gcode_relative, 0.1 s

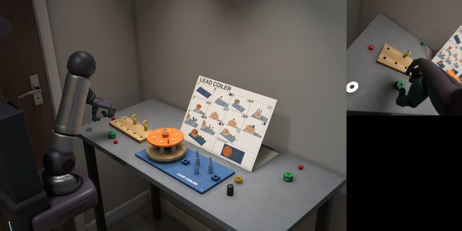R 434 283 885, 0 -1 -100, 97 -25 0, 22, tips 16 21 107, 17 73 108, 6 43 75, -10 40 66, -21 39 59. Base. Camera -463 -1225 1733, 59 68 -44, 74 -68 -5

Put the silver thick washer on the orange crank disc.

G91 G1 X-4.5 Y21.1 Z-7.1 A0.1 B-0.1 C-2.4 S22.7
